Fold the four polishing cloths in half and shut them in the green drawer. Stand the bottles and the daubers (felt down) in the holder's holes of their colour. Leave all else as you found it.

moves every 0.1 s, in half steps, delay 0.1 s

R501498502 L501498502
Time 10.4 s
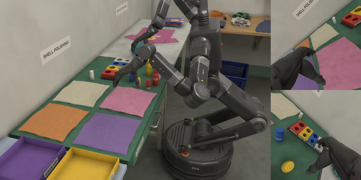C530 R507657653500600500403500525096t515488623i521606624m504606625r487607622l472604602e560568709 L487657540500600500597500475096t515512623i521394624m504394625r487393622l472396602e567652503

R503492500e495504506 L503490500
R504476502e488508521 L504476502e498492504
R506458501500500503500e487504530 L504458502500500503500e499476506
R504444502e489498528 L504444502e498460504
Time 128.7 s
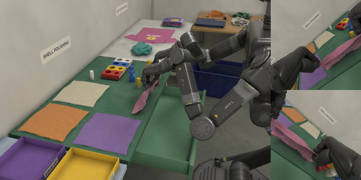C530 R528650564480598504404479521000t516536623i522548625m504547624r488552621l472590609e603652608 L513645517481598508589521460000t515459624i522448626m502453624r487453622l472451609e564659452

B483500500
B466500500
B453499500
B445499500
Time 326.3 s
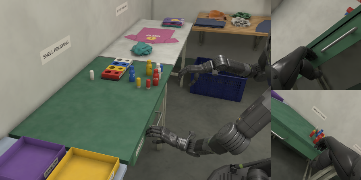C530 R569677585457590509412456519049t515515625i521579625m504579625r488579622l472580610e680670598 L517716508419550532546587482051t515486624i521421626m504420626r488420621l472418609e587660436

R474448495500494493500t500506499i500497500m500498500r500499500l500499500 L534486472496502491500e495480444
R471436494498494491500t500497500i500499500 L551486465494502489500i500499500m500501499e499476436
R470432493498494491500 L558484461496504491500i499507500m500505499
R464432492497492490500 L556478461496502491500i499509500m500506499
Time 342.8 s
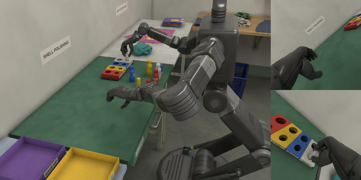C530 R482672676495600502403495526017t516531624i521563626m504563625r488558622l472559610e581650659 L475669516459587526574549453051t515486624i521420626m504421626r488420621l472418609e533609422

R502512499
R500512500
R500510500t500511497i500491497
R501506502
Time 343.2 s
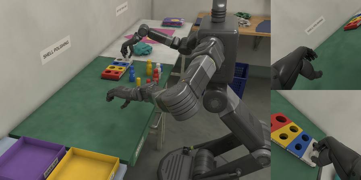C530 R483675676495600502403495526017t516531624i521563626m504563625r488558622l472559610e582651659 L475669516459587526574549453051t515486624i521420626m504421626r488420621l472418609e533609422

R502504499
hold
hold
hold
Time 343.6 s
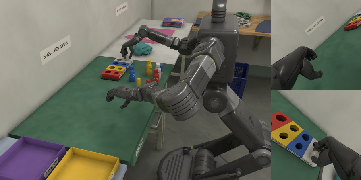C530 R483676676495600502403495526017t515530624i522562625m504563625r488558622l472559610e582651659 L475669516459587526574549453051t515486624i521420626m504421626r488420621l472418609e533609422

Rt501509498i499494498m500496499
Rt500503499i500498499m500499499
Rt500499500i500501500m500501500r500501500l500501500
R501500502t500499500i500501500m500502500r500502500l500502500
Rt500498500i500502500m500502500r500503500l500503500
Rt500498500i500502500m500503500r500503500l500503500
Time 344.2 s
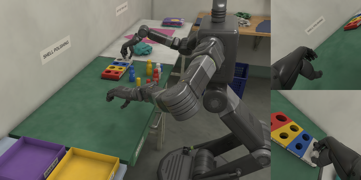C530 R483676676495600502403495526021t515528624i522564625m504565625r488559622l473561610e582651659 L475669516459587526574549453051t515486624i521420626m504421626r488420621l472418609e533609422

Rt500495500i500507500m500505500r500507500l500507500
Rt500490500i500511500m500510500r500516500l500513500
Ri499510500m500509500
Rr500510500l500511499
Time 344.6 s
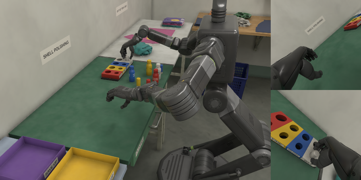C530 R483676676495600502403495526039t514520624i522574625m504574625r488573622l473573610e582651659 L475669516459587526574549453051t515486624i521420626m504421626r488420621l472418609e533609422

hold
Rl500503500
hold
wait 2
R500492500 L500494500
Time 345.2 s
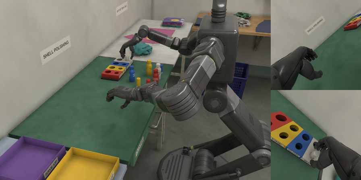C530 R483676676495600502403495526044t514517624i521576625m504577625r488577622l473579609e582651659 L475669516459587526574549453051t515486624i521420626m504421626r488420621l472418609e533609422

R500480500e500482500 L500482500e508494497
R500464500e500464497 L503464500e513484498
R501448502e502450496 L503450500e518472497
R502440499e499446496 L503440500e515466496
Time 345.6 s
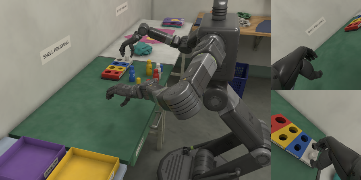C530 R483670676495600502403495526044t514517624i521576625m504577625r488577622l473579609e582646658 L475663516458587526574549453051t515486624i521420626m504421626r488420621l472418609e535606421

R502442499e499448496 L500442500e513464498
R502448499e499450496 L500446500e512464499
R501456502e501452494 L500454500e509466498
R501456502e502452496 L500456500e509466498
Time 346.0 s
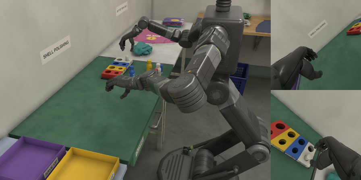C530 R483659676495600502403495526044t514517624i521576625m504577625r488577622l473579609e582636658 L475652516459587526574549453051t515486624i521420626m504421626r488420621l472418609e538599421

R500456500e499452496 L501456502e507466500
R500456500e499454496 L503456500e510468500
R500458500e499454496 L503456500e510470500
R503464500e501456494 L502464499e513476500
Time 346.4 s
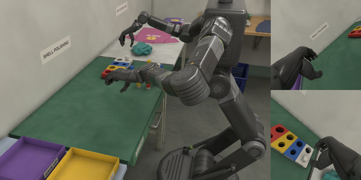C530 R483651676495600502403495526044t514517624i521576625m504577625r488577622l473579609e582626657 L475644516459587526574549453051t515486624i521420626m504421626r488420621l472418609e539592421

R502476499e502468496 L500476500e511490502
Re500486497 Le508502501
hold
hold
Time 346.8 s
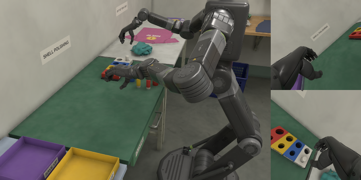C530 R482649676496600502403495526044t514517624i521576625m504577625r488577622l473579609e582622656 L475641516459587526574549453051t515486624i521420626m504421626r488420621l472418609e541592421

hold
hold
R513500498
R526502491500502500500
R542504486
